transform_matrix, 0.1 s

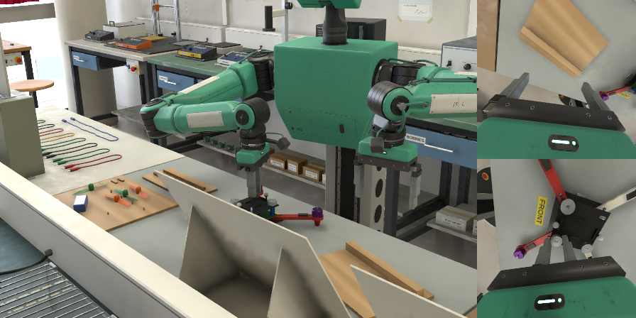R 492 -5 78, 0 0 -100, 98 19 0, 23. L 564 384 171, 0 0 -100, -3 -100 0, 110. Base. Camera 1688 825 680, -76 -56 -33, -58 81 -4
right matrix: -0.190 0.982 -0.002 0.492 0.982 0.190 -0.002 -0.005 -0.001 -0.002 -1.000 0.078; gripper: 0.023
left matrix: 0.999 -0.034 0.001 0.564 -0.035 -0.999 0.003 0.384 0.000 -0.003 -1.000 0.171; gripper: 0.110
base: 0.000 0.000 0.000

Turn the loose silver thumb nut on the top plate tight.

right matrix: -0.192 0.981 -0.002 0.492 0.981 0.192 -0.002 -0.004 -0.001 -0.003 -1.000 0.078; gripper: 0.033
left matrix: 0.999 -0.035 0.000 0.564 -0.035 -0.999 0.004 0.383 0.000 -0.004 -1.000 0.171
